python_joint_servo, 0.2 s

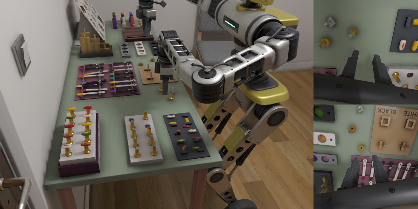R joints 105 79 -93 117 -82 100 -156, 360 -350 182, 1 0 -100, -26 97 0, 27. L joints 78 20 -83 110 78 -96 73, 367 19 79, 3 -1 -100, 26 97 0, 30. Torso joints 365. Base. Camera 627 886 636, -21 -79 -57, -97 25 1
right.servo_j([1.840, 1.374, -1.615, 2.036, -1.431, 1.739, -2.730])
right.gripper.move(0.027)
left.servo_j([1.356, 0.353, -1.452, 1.911, 1.360, -1.670, 1.269])
left.gripper.move(0.030)
torso.move(0.365)
base.move(0.000, 0.000, 0.000)

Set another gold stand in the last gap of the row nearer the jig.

left.servo_j([1.337, 0.260, -1.464, 1.923, 1.373, -1.696, 1.376])
